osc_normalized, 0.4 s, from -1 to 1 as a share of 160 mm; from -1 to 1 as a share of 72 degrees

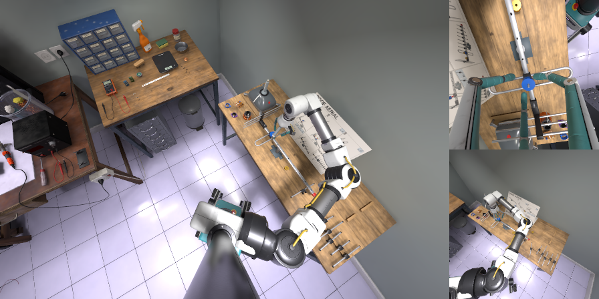R 608 -122 137, 3 -1 -100, -11 99 -2, 48, tips 0 -30 200, 26 15 199, -27 15 199. Base. Camera 72 16 1034, 33 13 -93, 36 -93 0

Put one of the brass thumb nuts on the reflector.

[-0.256, -0.607, -0.095, 0.005, 0.005, 0.050, 0.45, 0.000, 0.000, 0.000, 0.000, 0.000, 0.000, 0.000, 0.000, 0.000, 0.000, 0.000, 0.000]
